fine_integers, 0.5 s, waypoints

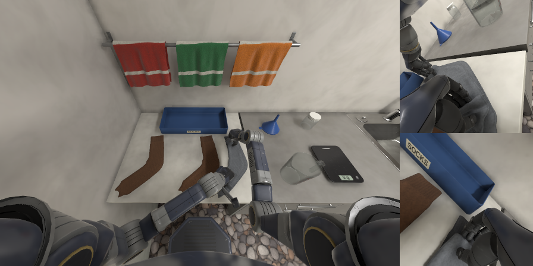R 572 -200 298, 3 1 -100, 98 21 3, 21, tips 15 27 124, 21 63 126, 5 65 126, -14 69 123, -29 69 110. L 327 -129 297, 2 -2 -100, -71 70 -3, 25, tips 15 -27 124, 21 -66 127, 4 -68 126, -14 -70 124, -29 -73 111. Base. Head 0 52. Camera 108 -1 985, 62 0 -79, 0 -100 0
57200,-19975,29807,19615,24310,342,2145,1515,2746,12415,2100,6316,12573,456,6466,12574,-1366,6889,12327,-2918,6888,11041,32666,-12875,29686,-12051,28893,-373,2484,1513,-2678,12431,2095,-6567,12653,358,-6758,12642,-1394,-7012,12376,-2935,-7277,11091,0,0,0,5,9058

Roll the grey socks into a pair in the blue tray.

57851,-19767,29783,19614,24316,344,4885,1477,1205,12417,2075,7565,12571,350,7529,12572,-1258,7548,12191,-2771,7780,10915,32119,-12369,29570,-12068,28891,-366,5653,1520,-1141,12415,2101,-8100,12474,449,-8380,12431,-1287,-7957,12133,-2773,-8143,10936,-4,-17,0,10,9058
